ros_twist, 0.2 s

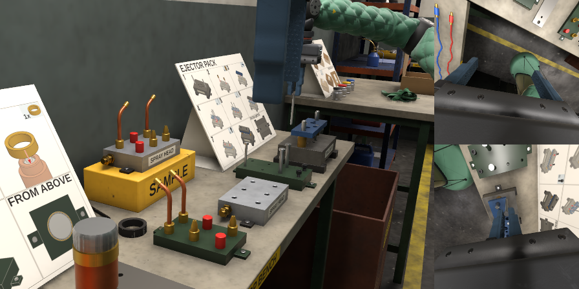R 578 -351 209, 0 0 -100, 98 -17 0, 10. L 515 452 351, 0 0 -100, 0 -100 0, 110. Camera 465 835 403, 24 -93 -28, -96 -27 4

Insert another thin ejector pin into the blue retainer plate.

right_twist: {linear: {x: -0.074, y: -0.186, z: 0.042}, angular: {x: 0.00, y: 0.00, z: 0.00}}
right_gripper: {position: 0.000}
left_twist: {linear: {x: 0.000, y: 0.000, z: 0.000}, angular: {x: 0.00, y: 0.00, z: 0.00}}
left_gripper: {position: 0.110}
